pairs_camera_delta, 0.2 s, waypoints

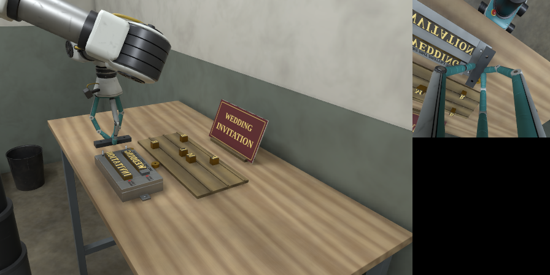R -302 4 1098, -3 92 40, -54 -35 77, 18, tips 0 -22 200, 7 10 197, -6 10 197. Base. Camera 529, 3 -92 -40

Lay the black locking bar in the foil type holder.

position x=+1 y=+2 z=-3 rotation rx=-1.1 ry=+1.1 rz=-1.3 grip=-15 thumb thumb_x=+0 thumb_y=+21 thumb_z=-7 index index_x=-8 index_y=-11 index_z=-4 middle middle_x=+8 middle_y=-13 middle_z=-5
